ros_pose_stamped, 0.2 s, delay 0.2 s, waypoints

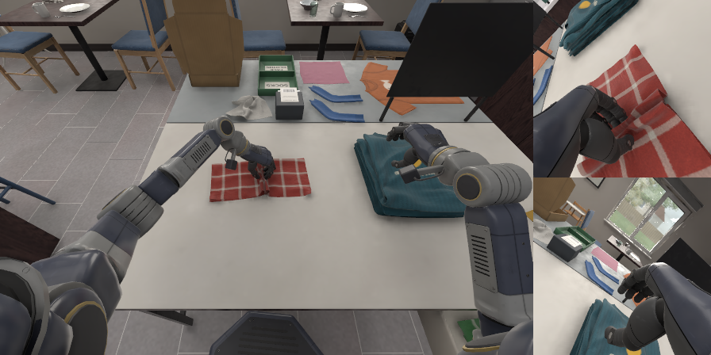R 544 -286 1022, 49 6 -87, 86 12 50, 52, tips 15 13 124, 21 80 125, 4 80 125, -13 81 122, -28 83 109. L 592 66 815, 0 -1 -100, -20 98 -1, 13, tips 16 -34 124, 21 -61 125, 4 -62 125, -13 -62 121, -28 -64 109. Base. Head 5 52. Camera 108 6 1431, 61 5 -79, 9 -100 0
right_pose: {position: {x: 0.5435, y: -0.2864, z: 1.0220}, orientation: {x: 0.634, y: 0.729, z: 0.193, w: 0.171}}
right_gripper: {position: 0.0515}
right_thumb: {thumb_x: 0.0151, thumb_y: 0.0135, thumb_z: 0.1243}
right_index: {index_x: 0.0209, index_y: 0.0799, index_z: 0.1253}
right_middle: {middle_x: 0.0039, middle_y: 0.0802, middle_z: 0.1254}
right_ring: {ring_x: -0.0128, ring_y: 0.0814, ring_z: 0.1220}
right_little: {little_x: -0.0275, little_y: 0.0827, little_z: 0.1094}
left_pose: {position: {x: 0.5923, y: 0.0665, z: 0.8151}, orientation: {x: -0.101, y: 0.995, z: -0.004, w: 0.001}}
left_gripper: {position: 0.0128}
left_thumb: {thumb_x: 0.0157, thumb_y: -0.0339, thumb_z: 0.1235}
left_index: {index_x: 0.0210, index_y: -0.0613, index_z: 0.1246}
left_middle: {middle_x: 0.0042, middle_y: -0.0619, middle_z: 0.1248}
left_ring: {ring_x: -0.0127, ring_y: -0.0625, ring_z: 0.1213}
left_little: {little_x: -0.0278, little_y: -0.0643, little_z: 0.1094}
base: {forward: 0.0000, left: 0.0000, turn_left: 0.000}
head: {pan: 0.087, tilt: 0.907}

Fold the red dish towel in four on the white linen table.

right_pose: {position: {x: 0.5440, y: -0.2859, z: 1.0216}, orientation: {x: 0.633, y: 0.730, z: 0.193, w: 0.171}}
right_gripper: {position: 0.0509}
right_thumb: {thumb_x: 0.0153, thumb_y: 0.0138, thumb_z: 0.1247}
right_index: {index_x: 0.0209, index_y: 0.0795, index_z: 0.1252}
right_middle: {middle_x: 0.0039, middle_y: 0.0803, middle_z: 0.1255}
right_ring: {ring_x: -0.0129, ring_y: 0.0827, ring_z: 0.1219}
right_little: {little_x: -0.0274, little_y: 0.0832, little_z: 0.1092}
left_pose: {position: {x: 0.5924, y: 0.0667, z: 0.8137}, orientation: {x: -0.101, y: 0.995, z: -0.007, w: 0.002}}
left_gripper: {position: 0.0329}
left_thumb: {thumb_x: 0.0139, thumb_y: -0.0212, thumb_z: 0.1251}
left_index: {index_x: 0.0210, index_y: -0.0698, index_z: 0.1258}
left_middle: {middle_x: 0.0042, middle_y: -0.0697, middle_z: 0.1262}
left_ring: {ring_x: -0.0127, ring_y: -0.0665, ring_z: 0.1213}
left_little: {little_x: -0.0278, little_y: -0.0693, little_z: 0.1094}
